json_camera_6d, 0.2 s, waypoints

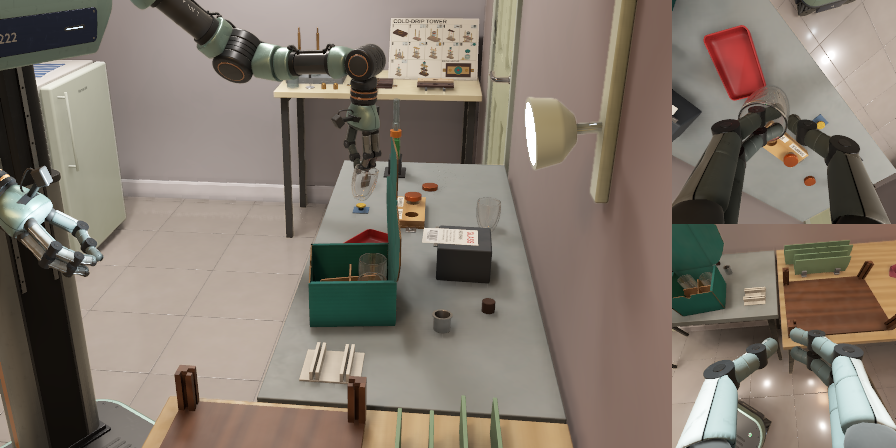R -367 51 1099, 78 61 12, -16 39 -91, 13, tips 0 -16 145, 12 15 146, -12 15 147. L 55 -134 1688, -3 90 43, -59 -36 72, 2, tips 0 10 144, 12 -9 146, -12 -8 146. Base. Camera 1521, -1 -92 -40
{"right": {"position": [-0.367, 0.051, 1.099], "rotation": [0.600, -0.689, -0.407, -0.163, 0.393, -0.905], "gripper": 0.013, "thumb": [0.000, -0.016, 0.145], "index": [0.012, 0.015, 0.146], "middle": [-0.012, 0.015, 0.147]}, "left": {"position": [0.055, -0.134, 1.688], "rotation": [-0.806, 0.231, -0.545, -0.591, -0.364, 0.720], "gripper": 0.002, "thumb": [0.000, 0.010, 0.144], "index": [0.012, -0.009, 0.146], "middle": [-0.012, -0.008, 0.146]}, "base": [0.000, 0.000, 0.000]}

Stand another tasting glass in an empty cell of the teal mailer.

{"right": {"position": [-0.367, 0.051, 1.099], "rotation": [0.598, -0.690, -0.408, -0.162, 0.395, -0.904], "gripper": 0.013, "thumb": [0.000, -0.015, 0.146], "index": [0.012, 0.015, 0.147], "middle": [-0.012, 0.015, 0.147]}, "left": {"position": [0.051, -0.118, 1.627], "rotation": [-0.926, 0.130, -0.356, -0.378, -0.369, 0.849], "gripper": 0.000, "thumb": [0.000, -0.004, 0.137], "index": [0.012, 0.002, 0.142], "middle": [-0.012, 0.003, 0.141]}, "base": [0.000, 0.000, 0.000]}
